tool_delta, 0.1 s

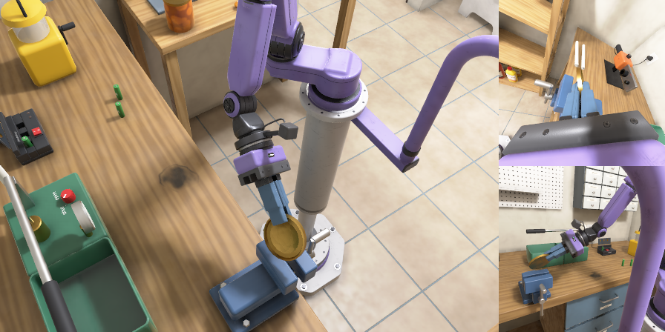R 51 714 371, 33 46 -82, -59 -58 -56, 7. Camera 910, -1 83 56, 100 1 0

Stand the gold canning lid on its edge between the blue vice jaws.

R506507504509491522493
